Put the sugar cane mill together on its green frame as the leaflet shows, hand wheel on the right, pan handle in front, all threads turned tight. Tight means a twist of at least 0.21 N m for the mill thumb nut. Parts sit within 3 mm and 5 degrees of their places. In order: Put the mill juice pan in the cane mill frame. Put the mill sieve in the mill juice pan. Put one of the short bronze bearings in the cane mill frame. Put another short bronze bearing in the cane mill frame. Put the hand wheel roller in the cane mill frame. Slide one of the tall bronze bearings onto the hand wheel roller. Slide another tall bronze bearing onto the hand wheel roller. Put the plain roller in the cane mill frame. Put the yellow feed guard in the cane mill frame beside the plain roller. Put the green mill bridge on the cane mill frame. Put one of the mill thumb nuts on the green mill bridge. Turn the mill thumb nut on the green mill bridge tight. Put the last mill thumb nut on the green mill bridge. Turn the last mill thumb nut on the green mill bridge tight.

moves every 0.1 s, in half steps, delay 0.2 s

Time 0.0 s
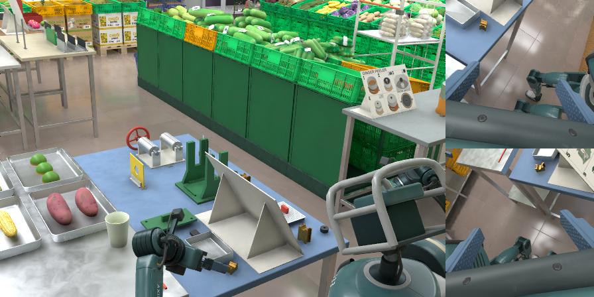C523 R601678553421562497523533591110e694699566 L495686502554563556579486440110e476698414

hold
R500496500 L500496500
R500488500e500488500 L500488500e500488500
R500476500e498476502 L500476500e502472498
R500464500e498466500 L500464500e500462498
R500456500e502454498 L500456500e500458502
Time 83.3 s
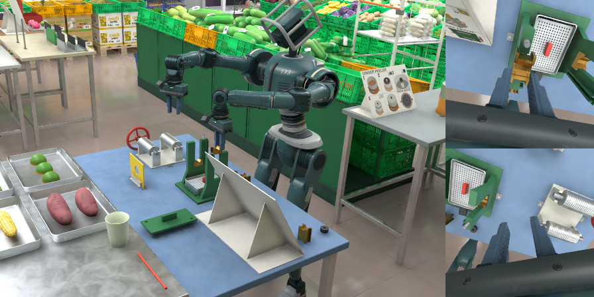C523 R452676748499600499408500539031e482632817 L501697706501600500445501583024e576642700

L504500496
L506500492
L504500492
L504502492
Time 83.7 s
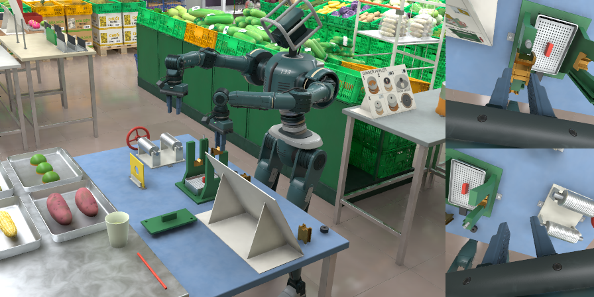C523 R452676748499600499408500539031e482632817 L502697706501600500445501584024e576643700

hold
L502508496
L500512500
hold
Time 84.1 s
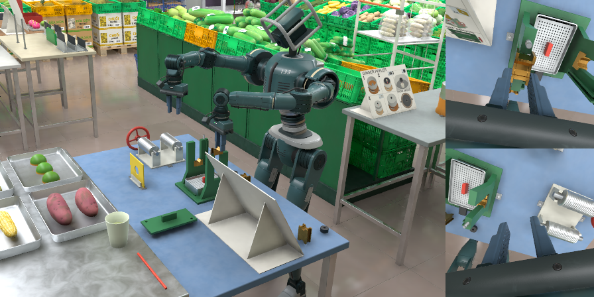C523 R452676749499600499408500539031e482632817 L502698706501600501445500584024e577643699

hold
L500500498
hold
L500504498
L500528498
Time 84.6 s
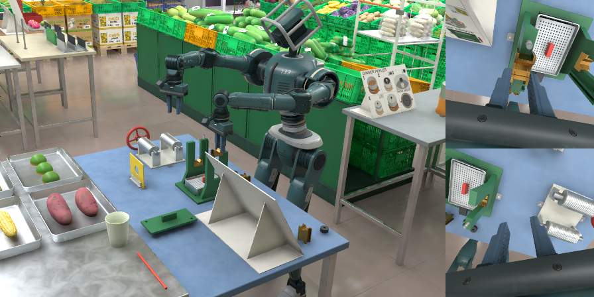C523 R452676749499600499408500539031e482632817 L502699706501600500445501584024e576644699

L500552498
L500562500
L500560500
L500560500
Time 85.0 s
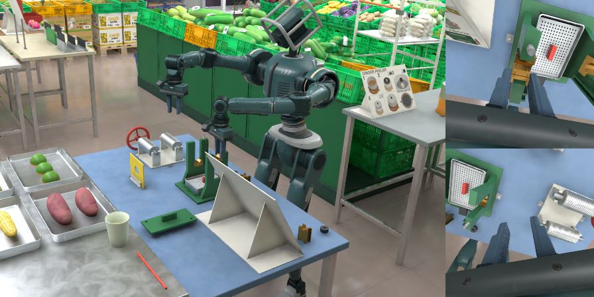C523 R452676749499600499408500539031e482632817 L502707706501600500445501584024e576646699

L502556500
L502544500e496514502
L502530500
L500512500
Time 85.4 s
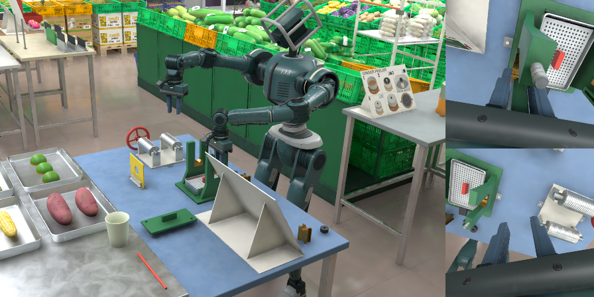C523 R452676748499600499408500539031e482632817 L502720706501600500445501583024e576653699

hold
hold
L500500500500500500510
L500500500500500500507
hold
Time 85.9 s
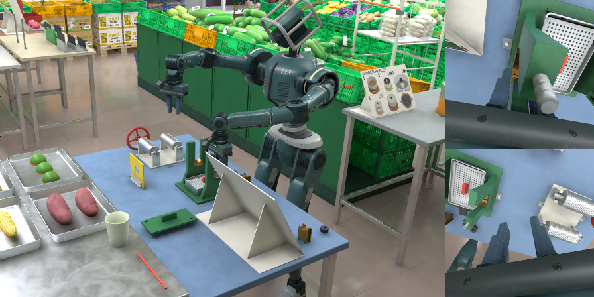C523 R452676748499600499408500539031e482632817 L502722706501600500445501583024e575654700

L500500500
L500498500
L500482500
L500462500
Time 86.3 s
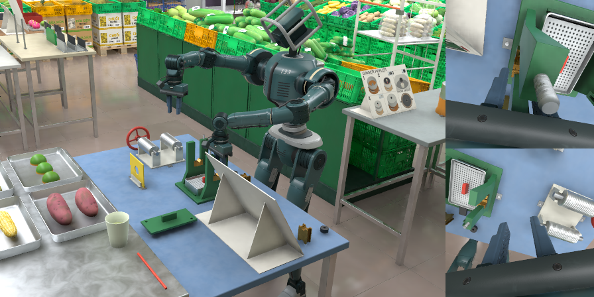C523 R452676748499600499408500539031e482632817 L502722706501600500445501583031e575654700

L500440500
L500426500
L500418500
L500418500
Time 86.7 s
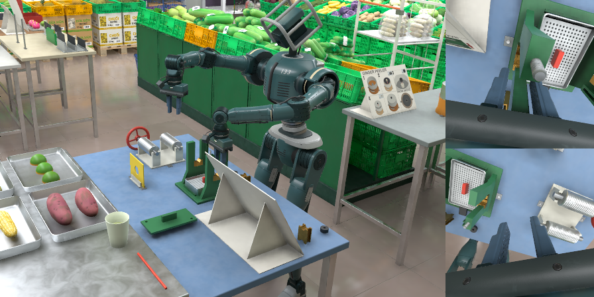C523 R452676748499600499408500539031e482632817 L502714706501600500445501583031e576650699

L500416500
L500422500
L500452500
hold
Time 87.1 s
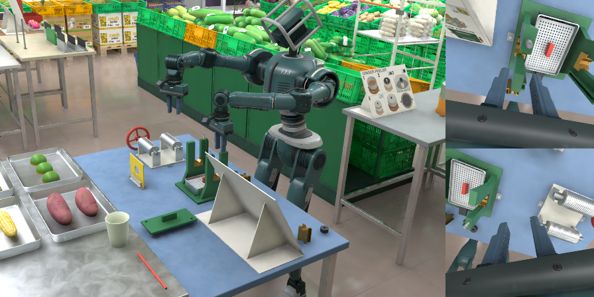C523 R452676748499600499408500539031e482632817 L502696706501600500445501583031e577642699

L500500500
hold
R498502504500504500540 L504498496
R485512521496522500540 L523482467
